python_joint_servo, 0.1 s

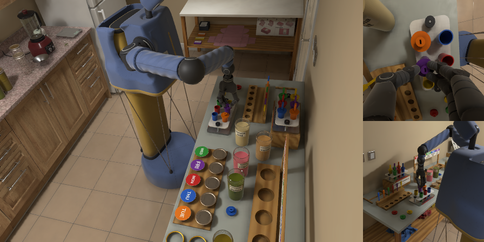R joints 108 24 -112 126 -69 6 12, 570 -29 147, -1 0 -100, -100 3 1, 14, tips 0 -20 176, 15 18 177, -15 17 177. Torso joints 697. Base. Camera 1187 -1380 1397, -44 59 -68, 86 50 -11
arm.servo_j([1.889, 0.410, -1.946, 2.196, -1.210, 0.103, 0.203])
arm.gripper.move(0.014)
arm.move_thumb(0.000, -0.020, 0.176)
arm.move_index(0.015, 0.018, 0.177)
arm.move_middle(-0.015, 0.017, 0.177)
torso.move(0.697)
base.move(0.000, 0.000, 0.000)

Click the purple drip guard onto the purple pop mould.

arm.servo_j([1.875, 0.410, -1.954, 2.194, -1.207, 0.083, 0.200])
arm.gripper.move(0.000)
arm.move_thumb(0.000, -0.008, 0.172)
arm.move_index(0.015, 0.010, 0.175)
arm.move_middle(-0.015, 0.010, 0.175)
